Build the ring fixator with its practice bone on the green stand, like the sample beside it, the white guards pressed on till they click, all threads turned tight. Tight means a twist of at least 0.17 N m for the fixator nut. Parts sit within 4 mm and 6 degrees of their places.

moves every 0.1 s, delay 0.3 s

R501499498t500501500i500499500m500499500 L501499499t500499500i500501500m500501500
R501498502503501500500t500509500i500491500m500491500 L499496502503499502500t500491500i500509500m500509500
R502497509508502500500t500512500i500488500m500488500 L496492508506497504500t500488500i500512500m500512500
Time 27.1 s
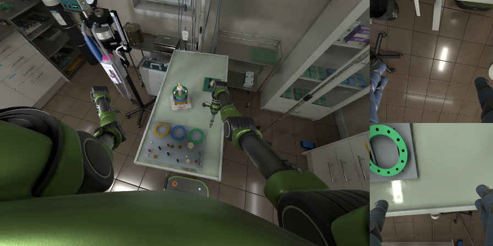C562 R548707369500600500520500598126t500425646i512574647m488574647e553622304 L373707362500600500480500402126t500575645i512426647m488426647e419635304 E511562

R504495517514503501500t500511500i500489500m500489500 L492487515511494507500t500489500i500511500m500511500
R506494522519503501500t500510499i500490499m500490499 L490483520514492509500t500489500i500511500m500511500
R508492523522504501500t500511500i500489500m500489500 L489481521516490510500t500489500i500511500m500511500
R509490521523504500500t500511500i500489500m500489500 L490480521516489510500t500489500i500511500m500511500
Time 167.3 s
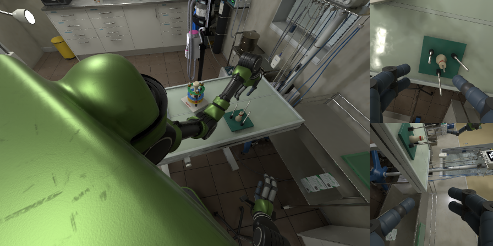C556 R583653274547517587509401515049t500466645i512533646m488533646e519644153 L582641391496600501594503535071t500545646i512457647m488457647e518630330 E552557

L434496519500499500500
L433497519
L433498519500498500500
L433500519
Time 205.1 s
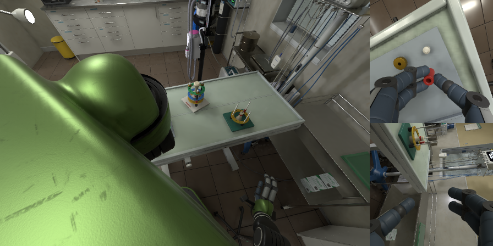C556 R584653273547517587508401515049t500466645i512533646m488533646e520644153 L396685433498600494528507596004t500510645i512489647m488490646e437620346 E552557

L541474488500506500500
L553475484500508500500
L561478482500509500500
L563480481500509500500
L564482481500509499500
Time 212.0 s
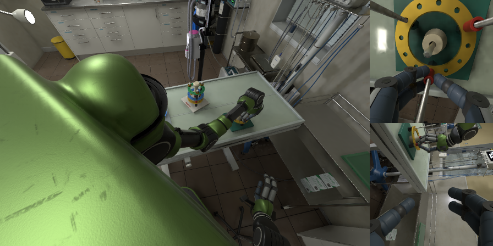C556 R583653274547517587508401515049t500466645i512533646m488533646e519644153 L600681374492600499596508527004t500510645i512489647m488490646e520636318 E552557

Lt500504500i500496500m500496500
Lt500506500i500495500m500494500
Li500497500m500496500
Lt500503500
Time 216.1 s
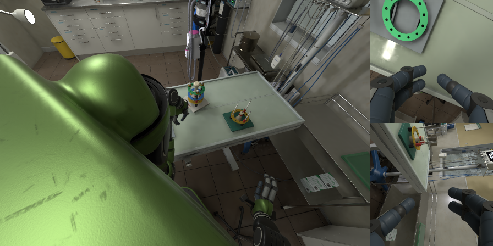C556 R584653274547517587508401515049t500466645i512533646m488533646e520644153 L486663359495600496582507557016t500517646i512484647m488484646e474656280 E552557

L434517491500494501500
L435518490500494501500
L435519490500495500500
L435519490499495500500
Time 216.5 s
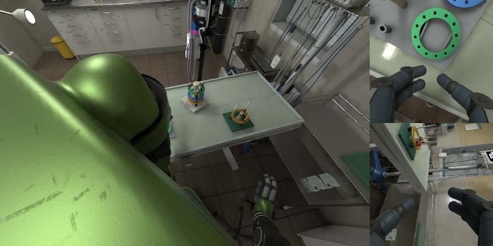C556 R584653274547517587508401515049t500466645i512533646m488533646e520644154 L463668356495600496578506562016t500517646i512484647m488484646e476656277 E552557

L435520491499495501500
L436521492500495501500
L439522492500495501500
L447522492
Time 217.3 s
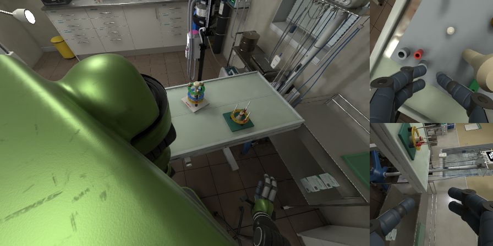C556 R584653274547517587508401515049t500466645i512533646m488533646e520644153 L420683350496600496570506571016t500517646i512484647m488484646e470656286 E552557

L500500500
hold
hold
hold
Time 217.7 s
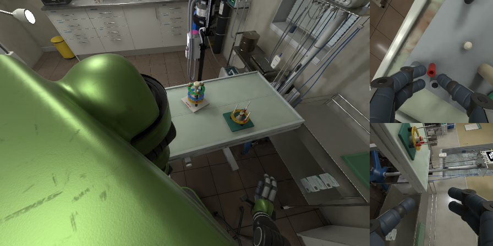C556 R584653274547517587508401515049t500466645i512533646m488533646e520644153 L415686349496600495570506571016t500517646i512484647m488484646e469656287 E552557

hold
L501499500
hold
L501500500
L501500500
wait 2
L501505499
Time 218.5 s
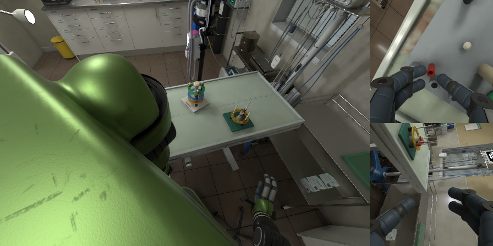C556 R584653274547517587508401515049t500466645i512533646m488533646e520644153 L416686349495600495571507571016t500517646i512484647m488484646e469656287 E552557

L501510499
L501515499499499500500
L501515499
L501511499
hold
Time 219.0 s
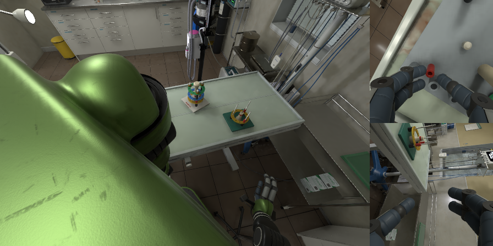C556 R584653274547517587508401515049t500466645i512533646m488533646e520644153 L416688349495600495571507571016t500517646i512484647m488484646e469656286 E552557

L500501500
Lt500496500i500505500m500504500
Lt500495500i500506500m500505500
Lt500495500
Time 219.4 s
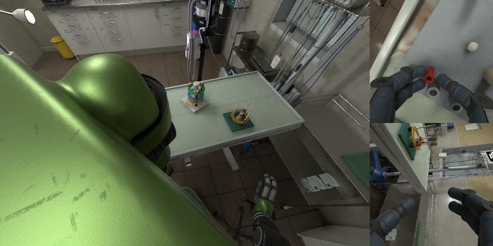C556 R584653274547517587508401515049t500466645i512533646m488533646e520644153 L416692349495600494570507571016t500517646i512484647m488484646e470656286 E552557

Lt500495500i500506500m500505500
Lt500500499i500501499m500505500
Lm500505500
Lm500505500
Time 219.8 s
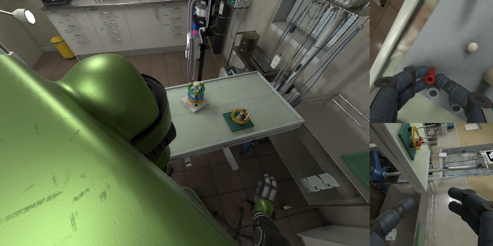C556 R584653274547517587508401515049t500466645i512533646m488533646e520644153 L416692349495600495570507571008t500513646i512488647m488489647e470656286 E552557

Lt500496499i500504499m500501499
Lt500493498i500506499m500501499
Lt500494499i500505499m500500499
L500498500m500501499
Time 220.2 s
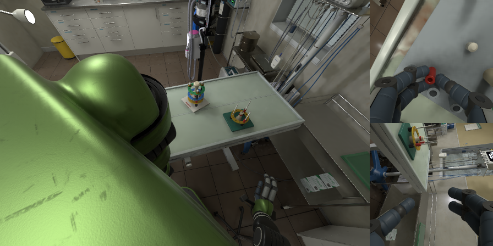C556 R584653274547517587508401515049t500466645i512533646m488533646e520644153 L416692349495600495570507571007t500514645i512489647m488493647e470656286 E552557

L500493500m500503499
L500487500
L500482499
L500481499
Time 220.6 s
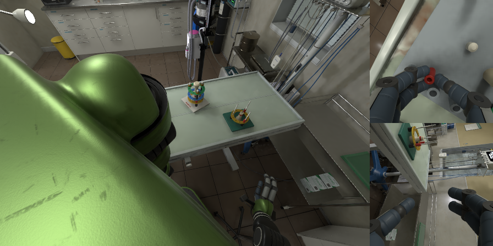C556 R584653274547517587508401515049t500466645i512533646m488533646e520644153 L416692349495600494570507571005t500512645i512489647m488491647e470656286 E552557

L500486499
hold
hold
Li500505498
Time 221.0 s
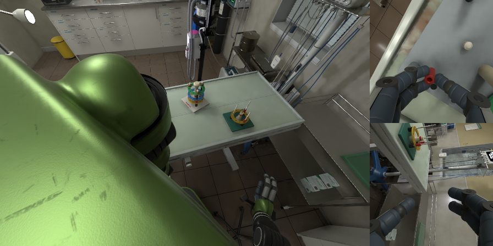C556 R584653274547517587508401515049t500466645i512533646m488533646e520644153 L416686349495600495570507571005t500512646i512489647m488492647e469656287 E552557

hold
L502498500t500495498
L509490502500498500500m500503498
L519481504500496500500
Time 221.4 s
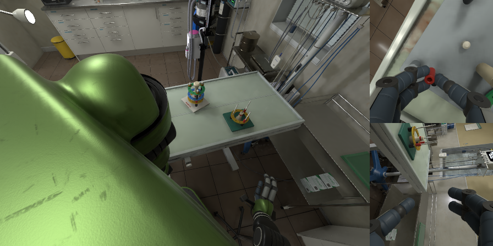C556 R584653274547517587508401515049t500466645i512533646m488533646e520644153 L416685349495600495570507571005t500512646i512489647m488492647e468656287 E552557

L535475508
L549473511500499500500
L559475514500502500500
L562476515500504500500t500495498i500506498
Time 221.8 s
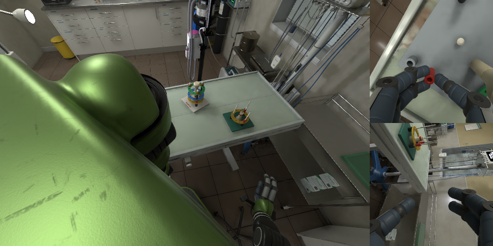C556 R584653274547517587508401515049t500466645i512533646m488533646e520644153 L422680351495600494568507573005t500512645i512489647m488492646e470656286 E552557

L563479515500505500500
L563480516500505500500
L564482516500505499500
L565483516500505499500
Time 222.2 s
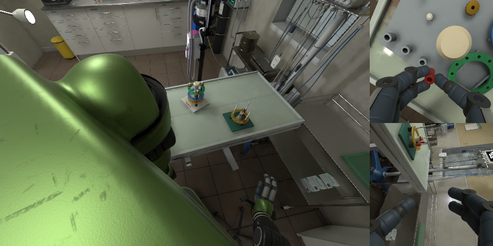C556 R584653274547517587508401515049t500466645i512533646m488533646e520644153 L442671356494600494570508571004t500512645i512489647m488492646e474656283 E552557

L565484515500505499500
L565484516501505499500
L565485516501505499500
L565485516500505499500
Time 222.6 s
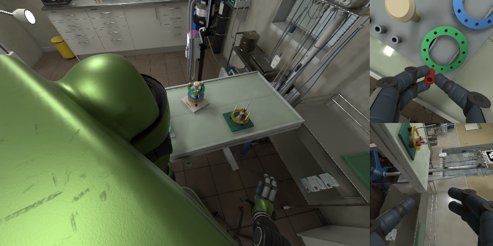C556 R584653274547517587508401515049t500466645i512533646m488533646e520644153 L462666361494600494574509567004t500512645i512489647m488492646e474656283 E552557

L565486516500505499500
L565486517500505499500
L565487517500505499500
L565488516500505500500
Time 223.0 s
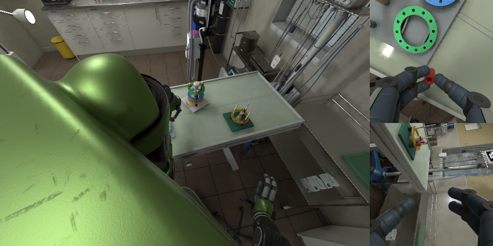C556 R584653274547517587508401515049t500466645i512533646m488533646e520644153 L485661366493600495578508562004t500512645i512489647m488492646e474656288 E552557

L565488516500505500500
L565488516501505499500
L565488516501505499500
L565489515500505499500
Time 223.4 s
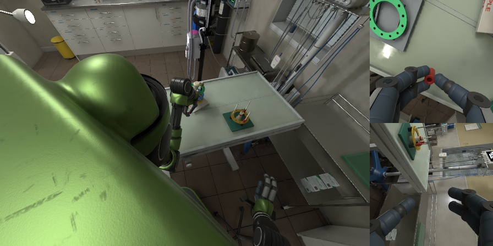C556 R584653274547517587508401515049t500466645i512533646m488533646e520644153 L508657372493600495581509557004t500512645i512489647m488492646e479655299 E552557

L565490515500505499500
L565490516500505499500
L565490516501505500500
L565491515500504500500
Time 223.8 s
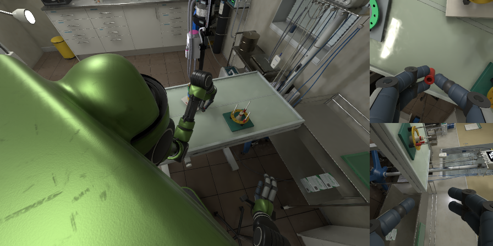C556 R584653274547517587508401515049t500466645i512533646m488533646e520644153 L534652378493600495585509552004t500512645i512489647m488492646e491649313 E552557

L565492515500504499500
L565493515500505499500
L563494515501505499500
L559495514501505499500
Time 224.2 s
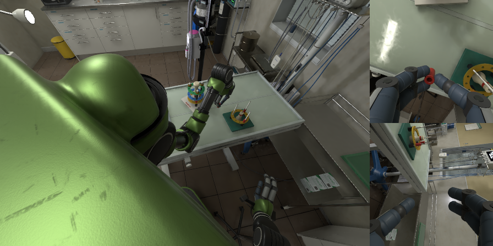C556 R584653274547517587508401515049t500466645i512533646m488533646e519644153 L555650383492600495587510548004t500512645i512489647m488492646e501644320 E552557

L549496512501504499500
L537497509
L521498505
hold
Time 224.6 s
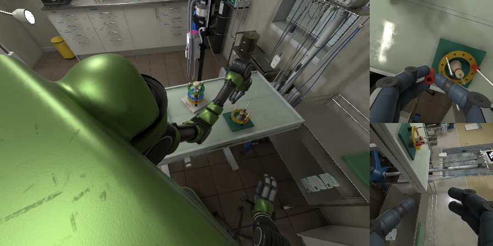C556 R583653274547517587509401515049t500466645i512533646m488533646e519644153 L579648389492600496590509542004t500512645i512489647m488492646e516632328 E552557

L501500500
hold
hold
hold
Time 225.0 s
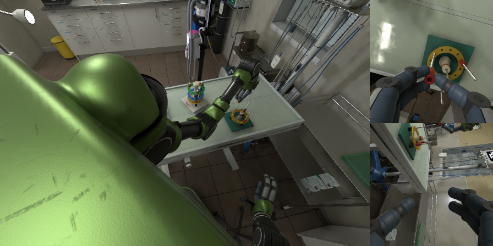C556 R583653273547517587508401515049t500466645i512533646m488533646e519644153 L584648390492600496591509541004t500512645i512489647m488492646e519630329 E552557

hold
L498499499
hold
hold
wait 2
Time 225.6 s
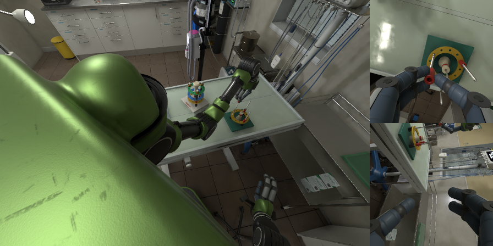C556 R583653273547517587509401515049t500466645i512533646m488533646e519644153 L584648390492600496591509541004t500512645i512489647m488492646e519630329 E552557

L499503498502501501500
L499508498503501501500
L499511497
L499513498
L499516499
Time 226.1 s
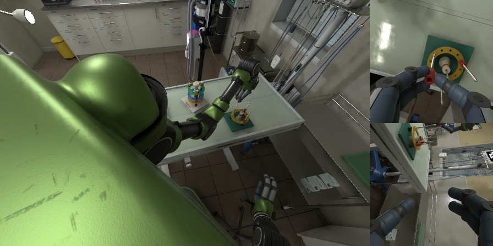C556 R583653273547517587508401515049t500466645i512533646m488533646e519644153 L584648390492600497591509541004t500512645i512489647m488492646e519630329 E552557

L499522499
L499533500
L499544499
L499551499
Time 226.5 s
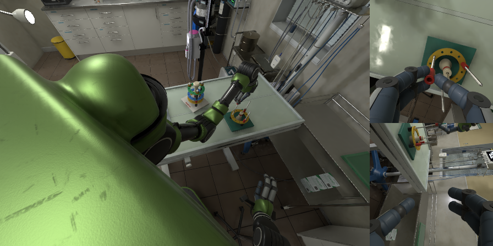C556 R583653274547517587508401515049t500466645i512533646m488533646e519644153 L584653390491600499591508540004t500512645i512489647m488492646e518632327 E552557

L499551499
L499542499501500500500
L499532499
L500518499
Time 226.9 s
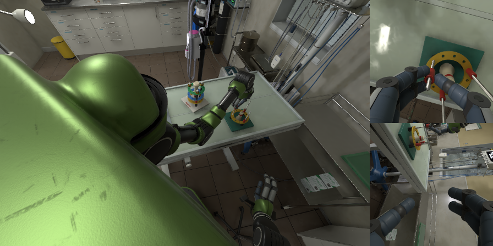C556 R583653274547517587509401515049t500466645i512533646m488533646e519644153 L584669390491600499591509540004t500512645i512489647m488492646e514636323 E552557

hold
hold
L499499499
hold
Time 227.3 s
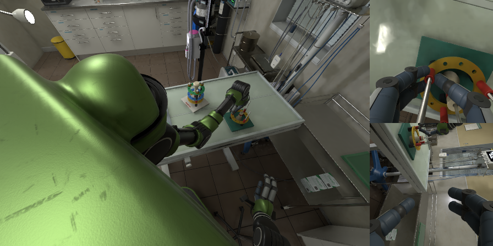C556 R583653274547517587508401515049t500466645i512533646m488533646e519644153 L584680390491600499591509540004t500512645i512489647m488492646e513638322 E552557

Lt500496499i500505498m500502500
Lt500499500i500502500m500501500
Lt500501500i500499500m500499500
Lt500502500i500498500m500498500
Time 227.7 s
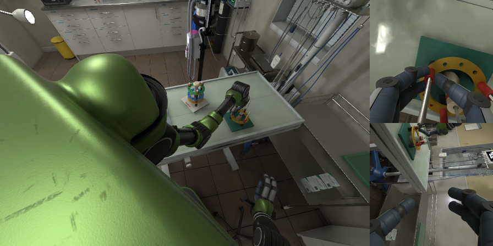C556 R583653274547517587508401515049t500466645i512533646m488533646e519644153 L584680390491600499591508540004t500512645i512489647m488492646e513638322 E552557

Lt500503500i500496500m500496500
Lt500504500i500495500m500495500
Lt500505500i500494500m500494500
Lt500503500i500497499m500495500
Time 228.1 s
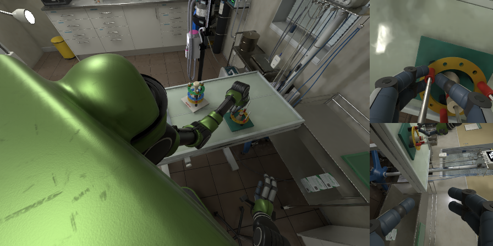C556 R583653274547517587508401515049t500466645i512533646m488533646e519644153 L584680390491600499591508540008t500514646i512488647m488490646e513638322 E552557

hold
hold
hold
hold
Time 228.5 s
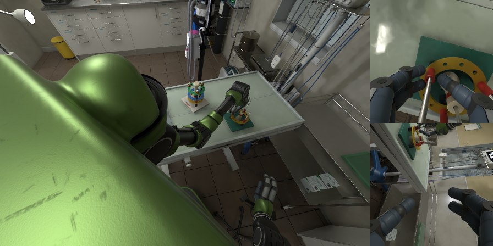C556 R583653274547517587508401515049t500466645i512533646m488533646e519644153 L584680390491600499591508540018t500518646i512483647m488484646e513638322 E552557

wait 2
L499496499
L499484499
L499469500
L500451500
L500440499
L500434499
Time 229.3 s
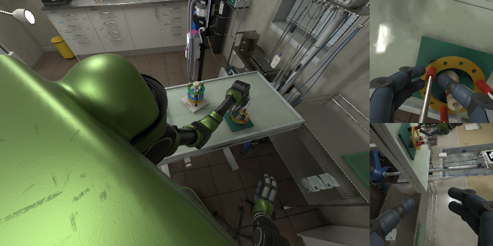C556 R583653274547517587508401515049t500466645i512533646m488533646e519644153 L584676390491600499591508540018t500518646i512483647m488483646e514637322 E552557

L497435499t500504500i500496500m500496500
L484445500t500512500i500488500m500487500
L467459502t500520500i500480500m500479500
L450481503500500499500t500525500i500474500m500474500
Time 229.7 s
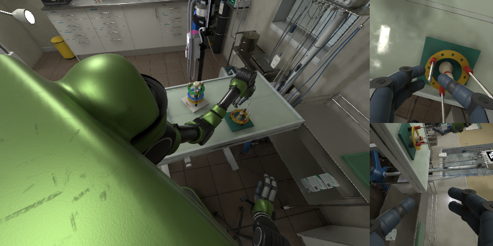C556 R583653274547517587508401515049t500466645i512533646m488533646e519644153 L584657390491600500591508540018t500518646i512483647m488483646e516634325 E552557

L439497504t500528500i500472500m500472500
L434509504499501499500t500528500i500471500m500471500
L433513504t500528499i500474500m500471500
L434515504500501499500t500520500i500481500m500481500
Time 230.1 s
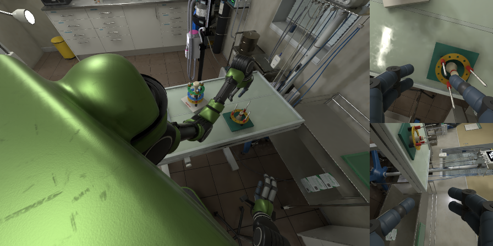C556 R583653274547517587509401515049t500466645i512533646m488533646e519644153 L572645391492600500591507540061t500540646i512462647m488462647e515633328 E552557

L435516504t500514499i500486499m500486499
L435517504500500499500m500494499
L435518504
L435519504500500499500
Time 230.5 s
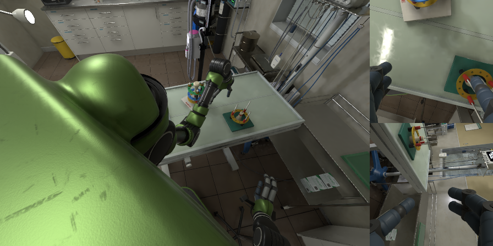C556 R584653274547517587508401515049t500466645i512533646m488533646e519644153 L549649393494600500592506539123t500571646i512432647m488430647e502641326 E552557

L435519504
L436520503500501499500
L436520503
L436521503
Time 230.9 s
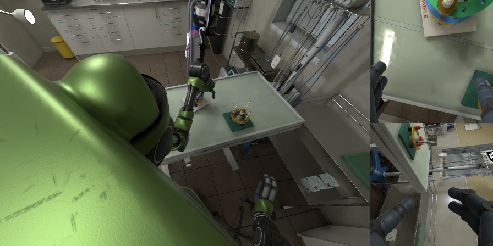C556 R584653274547517587508401515049t500466645i512533646m488533646e520644153 L524657395496600500592504539126t500575645i512426646m488426646e487647320 E552557

L436522504500500500500
L436523503500500499500
L437522504
L437523503500500499500
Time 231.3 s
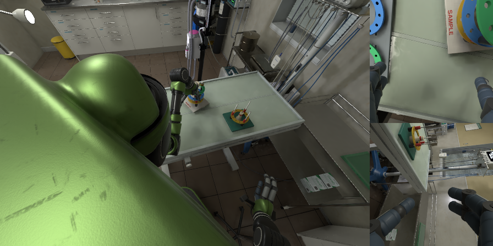C556 R584653274547517587508401515049t500466645i512533646m488533646e520644153 L504663397496600500592503539126t500575645i512426646m488426646e480650316 E552557

L438524504
L438525503500501499500
L439526504
L440527503
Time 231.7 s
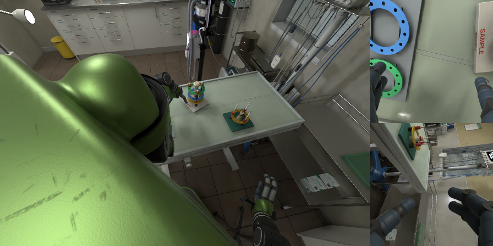C556 R584653274547517587508401515049t500466645i512533646m488533646e520644153 L479673399498600499592502539126t500575645i512426646m488426646e471651313 E552557

L445527503501500500500
L457526502
L470522501501500500500
L485513500
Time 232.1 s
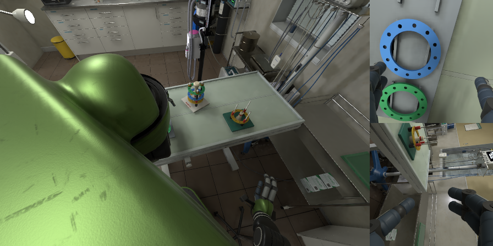C556 R584653274547517587508401515049t500466645i512533646m488533646e520644153 L458683400500600499593501538126t500575645i512426646m488426646e465650314 E552557

L494505499500500500500
L499500499
hold
hold
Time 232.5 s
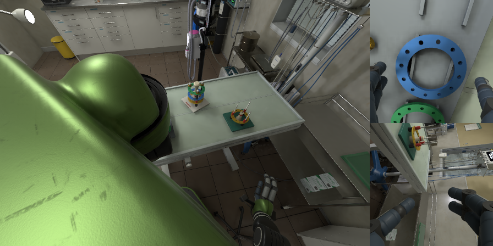C556 R584653274547517587508401515049t500466645i512533646m488533646e520644153 L451689401500600500593500538126t500575645i512426646m488426646e463650315 E552557

hold
hold
L501499499
L502499498
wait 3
L500505500
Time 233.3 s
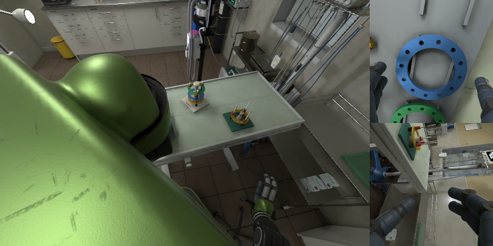C556 R584653274547517587508401515049t500466645i512533646m488533646e520644153 L451689401500600500593500538126t500575645i512426646m488426646e463650315 E552557

L500511500501500500500
L500516500
L500516499
L500511499
hold
